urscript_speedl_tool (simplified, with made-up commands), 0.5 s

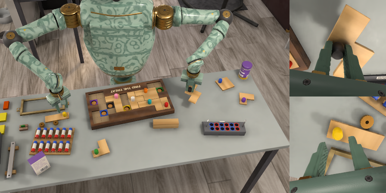R -433 1253 988, 0 100 0, -72 0 -69, 37. L 260 1231 1106, 0 100 1, 96 0 -28, 20. Base. Camera 2195, 0 76 65, 100 -1 0

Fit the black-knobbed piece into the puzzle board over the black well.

right: speedl(in_tool([0.000, 0.000, 0.000, 0.00, 0.00, 0.00]), a=5)
right: rq_move(169)
left: speedl(in_tool([-0.179, -0.141, -0.002, 0.00, 0.00, 1.12]), a=5)
left: rq_move(255)
set_base([0.000, 0.000, 0.000])
